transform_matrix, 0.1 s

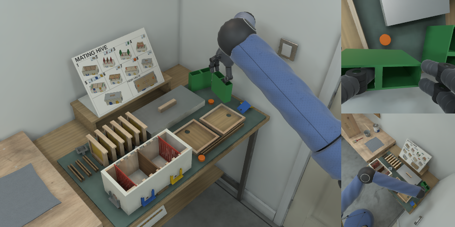R -82 -1137 191, 0 -25 -97, -4 -97 25, 65, tips 0 -44 176, 15 43 178, -15 43 178. Base. Camera 818 -18 1189, -36 -65 -66, -87 49 -1
matrix: 0.999 -0.036 0.000 -0.082 -0.035 -0.968 -0.247 -1.137 0.009 0.247 -0.969 0.191; gripper: 0.065; thumb: 0.000 -0.044 0.176; index: 0.015 0.043 0.178; middle: -0.015 0.043 0.178
base: 0.000 0.000 0.000

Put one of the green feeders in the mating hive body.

matrix: 0.980 -0.194 -0.049 -0.058 -0.200 -0.950 -0.239 -1.121 0.000 0.244 -0.970 0.199; gripper: 0.050; thumb: 0.000 -0.034 0.175; index: 0.015 0.035 0.177; middle: -0.015 0.035 0.177
